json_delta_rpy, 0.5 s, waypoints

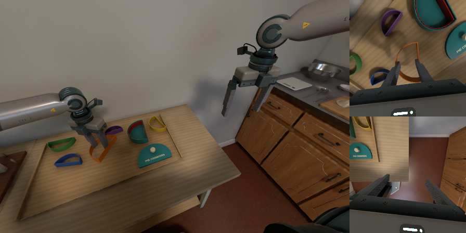R 467 -360 283, 0 0 -100, 0 -100 0, 128. L 582 238 87, -1 0 -100, -41 -91 0, 52. Base. Camera 137 -19 598, 73 -17 -66, -23 -97 0

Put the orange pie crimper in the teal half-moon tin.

{"right": {"position": {"x": 0.0, "y": -0.5, "z": -0.6}, "rotation": {"roll": 0.1, "pitch": 0.0, "yaw": 0.0}}, "left": {"position": {"x": 86.0, "y": -134.8, "z": -9.1}, "rotation": {"roll": 0.0, "pitch": -0.3, "yaw": 26.6}, "grip": 0.44}, "base": {"forward": 0.0, "left": -0.1, "turn_left": 0.0}}
